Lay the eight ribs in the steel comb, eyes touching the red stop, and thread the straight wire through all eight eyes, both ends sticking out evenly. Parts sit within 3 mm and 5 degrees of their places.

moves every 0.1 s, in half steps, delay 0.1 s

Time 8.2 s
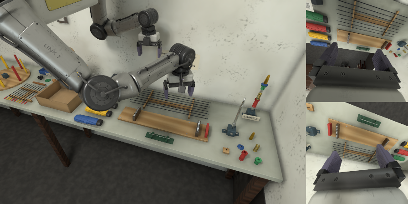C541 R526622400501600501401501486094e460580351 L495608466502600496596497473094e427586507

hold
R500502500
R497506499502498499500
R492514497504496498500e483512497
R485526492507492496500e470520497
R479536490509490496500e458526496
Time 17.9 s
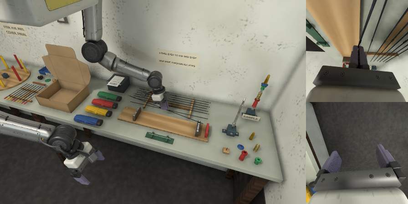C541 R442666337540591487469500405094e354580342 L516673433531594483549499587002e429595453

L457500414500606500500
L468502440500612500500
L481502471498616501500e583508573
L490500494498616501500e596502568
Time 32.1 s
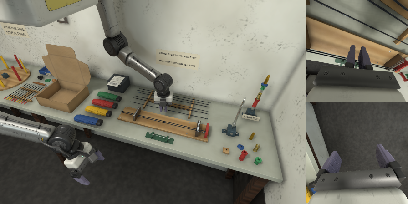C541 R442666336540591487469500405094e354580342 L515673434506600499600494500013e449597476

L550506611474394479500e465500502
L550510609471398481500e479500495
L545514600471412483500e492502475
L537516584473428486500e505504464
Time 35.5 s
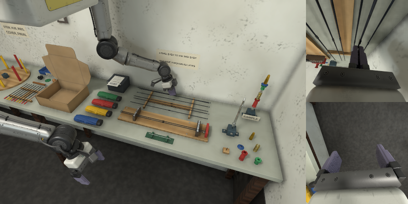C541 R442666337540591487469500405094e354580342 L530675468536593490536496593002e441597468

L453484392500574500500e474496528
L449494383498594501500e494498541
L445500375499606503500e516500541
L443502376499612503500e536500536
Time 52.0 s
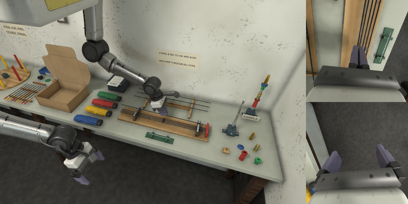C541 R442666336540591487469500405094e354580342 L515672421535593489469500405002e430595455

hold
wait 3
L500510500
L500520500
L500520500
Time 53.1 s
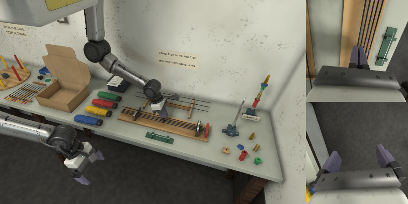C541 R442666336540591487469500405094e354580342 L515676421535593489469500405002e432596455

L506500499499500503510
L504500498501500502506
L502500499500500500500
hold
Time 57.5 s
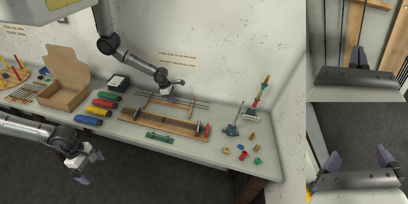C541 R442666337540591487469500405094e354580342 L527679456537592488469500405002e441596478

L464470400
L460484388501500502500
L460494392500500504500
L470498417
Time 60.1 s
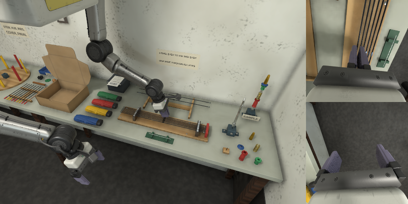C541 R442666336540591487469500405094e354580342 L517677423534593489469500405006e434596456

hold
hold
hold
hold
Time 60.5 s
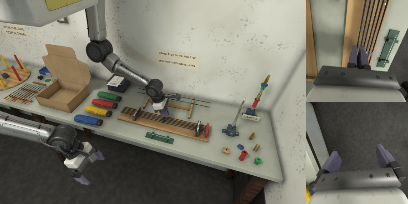C541 R442666336540591487469500405094e354580342 L517677423534593489469500405006e434596456

hold
L500494500500500500507
L501486502
L505484515
L512486534499500498500
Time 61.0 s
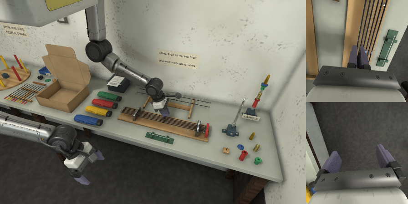C541 R442666336540591487469500405094e354580342 L517675423534593489469500405006e433596456

L525490568
L534496595499500498500e514504560
L540504612499500498500e524502571
L541510614498500496500e531498576
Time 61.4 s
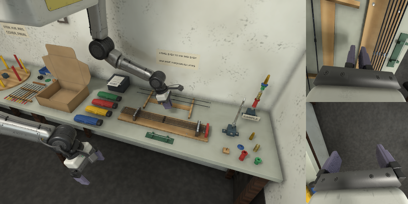C541 R442666337540591487469500405094e354580342 L523673440536593488469500405013e435597465

L541516614e537496575
L537518607499502498500e537494566
L528514580e531494549
L518510549499500498500e520494531
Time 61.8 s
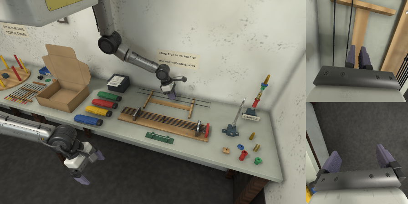C541 R442666337540591487469500405094e354580342 L531677463537592487468500405013e442596481

L508506521e509496513
hold
hold
L499500498
hold
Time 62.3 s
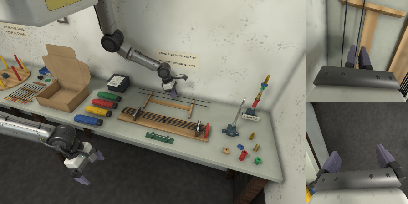C541 R442666336540591487469500405094e354580342 L533678467538592487468500405013e445595485

hold
L500514500
L500526500
L499526498
L499520498
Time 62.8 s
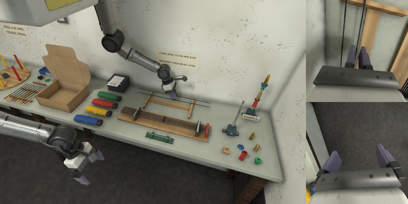C541 R442666337540591487469500405094e354580342 L533680468538592487468500405013e446595484

L500514500
L500506500
hold
L498500501500500500487
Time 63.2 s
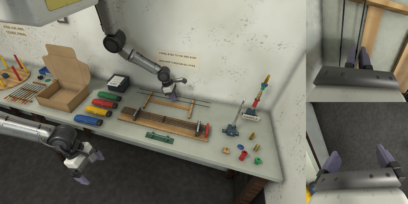C541 R442666336540591487469500405094e354580342 L533684467538592487468500405013e448595484

hold
hold
hold
hold
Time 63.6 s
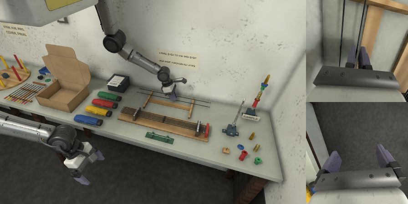C541 R442666337540591487469500405094e354580342 L532684467538592487468500405012e448595484

hold
hold
hold
L500490500
L499478498
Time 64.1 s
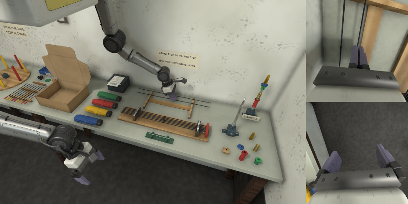C541 R442666336540591487469500405094e354580342 L532683467538592487468500405002e448595484

L496466487
L489458468
L476460438
L466468412
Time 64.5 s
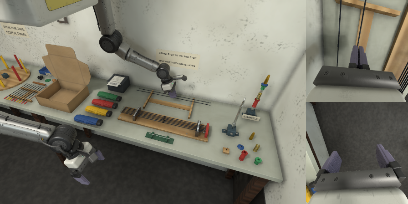C541 R442666337540591487469500405094e354580342 L531675463538592487468500405002e443596483

L459482395501500502500
L458492389
L458498393501500502500
L459500400502500504500
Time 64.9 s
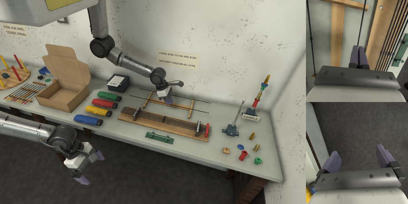C541 R442666336540591487469500405094e354580342 L522672440537592488468500405002e434597470

L472500425
L483500453
L492502479
hold
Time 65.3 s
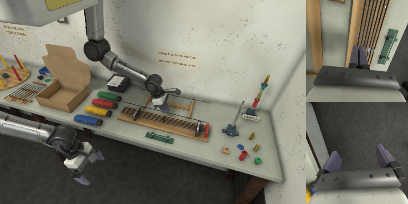C541 R442665336540591487469500405094e354580342 L517672426536593488468500405002e431596459

hold
hold
L500498500
hold
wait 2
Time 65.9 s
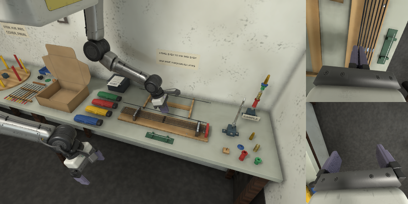C541 R442666336540591487469500405094e354580342 L516672426536593488468500405002e430596458

L498512501
L498522501
L501520502
L500514500
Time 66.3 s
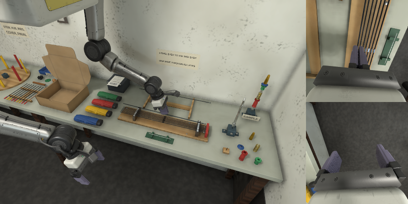C541 R442666336540591487469500405094e354580342 L516675426535593488468500405002e431596458

L502508499
L504504498
L506502499
L508500498500500500510
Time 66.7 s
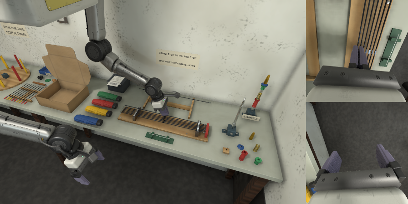C541 R442666336540591487469500405094e354580342 L517677426536593488468500405002e433596458

L504500498500500500506
hold
hold
L500500500
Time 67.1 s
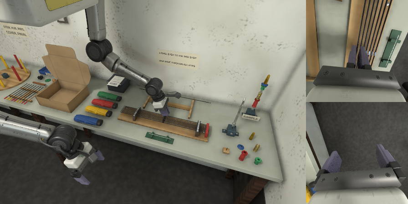C541 R442666336540591487469500405094e354580342 L517677425536593488468500405006e433596458

hold
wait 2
L500494500501500502507
L501488502
L505484511
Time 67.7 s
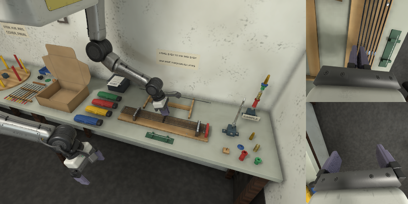C541 R442666337540591487469500405094e354580342 L517676425535593489468500405006e433596457

L509484527501500497500
L521490556
L530496583503500496500
L540498603503500496500
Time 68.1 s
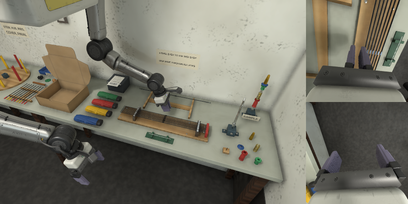C541 R442665336540591487469500405094e354580342 L520673434536593489468501405013e433596462

L541500609503500496500
L542506613503500496500
L541512614504500496500
L540514608
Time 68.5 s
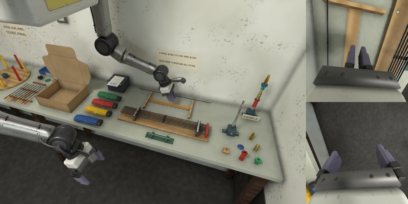C541 R442666336540591487469500405094e354580342 L529674458539592491468504405013e439596477

L534516595504500498500
L525514568503500496500
L513512540
L506506517
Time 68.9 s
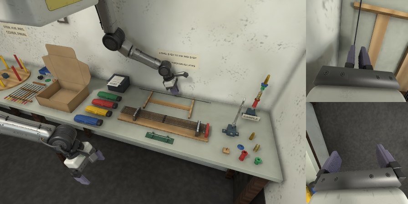C541 R442666337540591487469500405094e354580342 L536677476541591493468507405013e446594488

hold
hold
hold
hold
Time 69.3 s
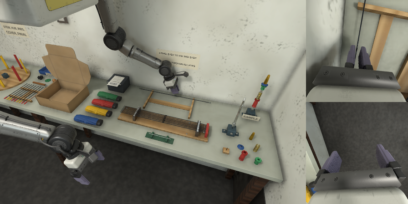C541 R442666336540591487469500405094e354580342 L536677477541591493469507405013e448594490

hold
L500514500
L500526500
L500528500
L498522501
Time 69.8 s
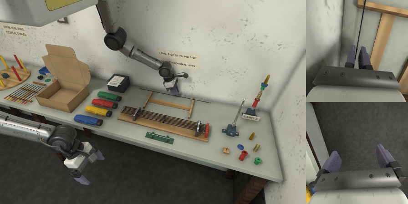C541 R442666337540591487469500405094e354580342 L536680477541591493469507405013e449594489

L500514500
L500506500
L500502500
L498500501500500500487
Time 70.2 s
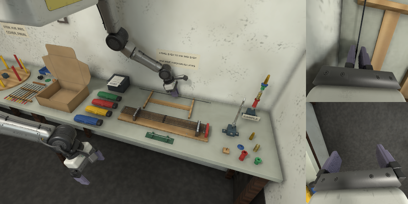C541 R442666336540591487469500405094e354580342 L536684477541591493468507405013e451594488

L500500500
hold
hold
hold
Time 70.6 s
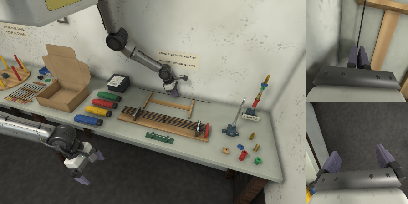C541 R442666337540591487469500405094e354580342 L536684477541591493468507405007e451594488

hold
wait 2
L500490500
L499478498
L496468491
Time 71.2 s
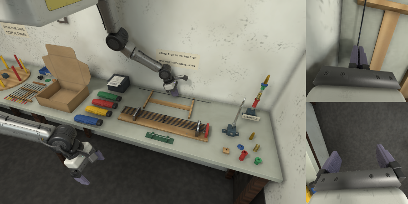C541 R442666336540591487469500405094e354580342 L536683477541591493468507405002e451594488

L490460476
L479460448e456508470
L471466423499498503500
L463480402
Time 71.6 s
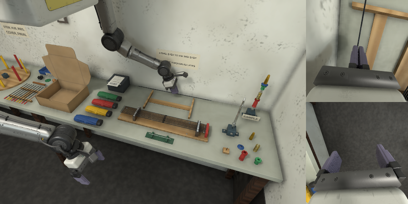C541 R442666337540591487469500405094e354580342 L534675472541591493468507405002e443595486

L461492394496500502500
L457498390495500503500
L455500391496500504500
L460502397496500504500
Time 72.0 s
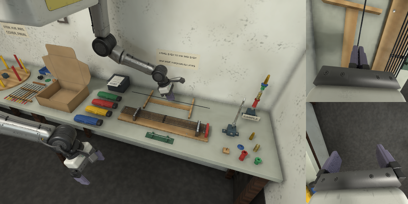C541 R442666337540591487469500405094e354580342 L525672449539592491469504405002e435597473

L466500410495502503500
L476500434496502502500
L484500459496500502500
L493500481
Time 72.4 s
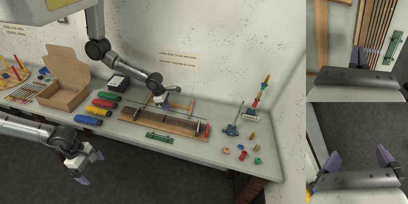C541 R442665336540591486469500405094e354580342 L518672430537592489468501405002e431596461

hold
hold
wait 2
L500500500
hold
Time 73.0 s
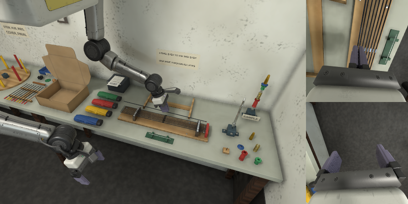C541 R442666337540591487469500405094e354580342 L517672428536592488469500405002e430596459

hold
L500510500
L498520501
L498520501
L500516500
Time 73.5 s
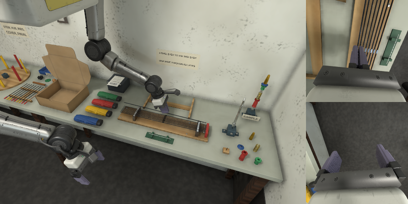C541 R442666336540591487469500405094e354580342 L517675428536592488469500405002e431596459

L502508499
L504504498
L505502497
L508500498501500502510
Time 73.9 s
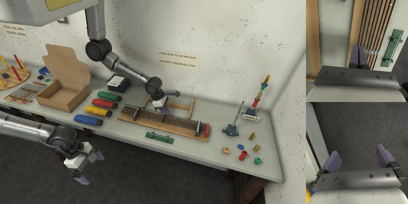C541 R442666336540591487469500405094e354580342 L517677428536592488469500405002e433596459

L506500499501500502506
hold
hold
hold
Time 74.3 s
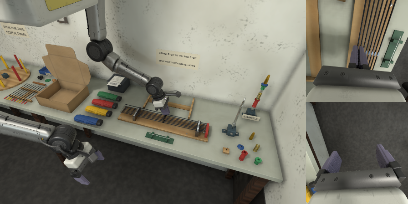C541 R442666337540591487469500405094e354580342 L518677428536593488469500405006e434596459

hold
hold
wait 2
Re502498486
Re504496462
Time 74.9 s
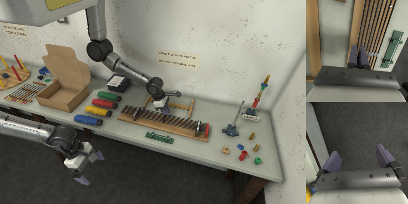C541 R442666337540591487469500405094e354580342 L518677428536593488469500405006e434596459

Re509494446
Re512492443
R504500503500500500460e513494454 L500498500
R511500513500500500460 L500494500
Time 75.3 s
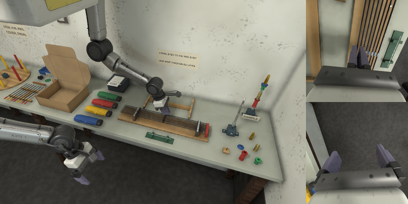C541 R442665337540591486469500405094e356579332 L518677427536593488469500405006e434596459

R522500527500500500460 L499488503
R539500548503500501460 L499482507501500497500
R557500561500500500460 L501480515
R571500576500500500460 L500484522499500498500
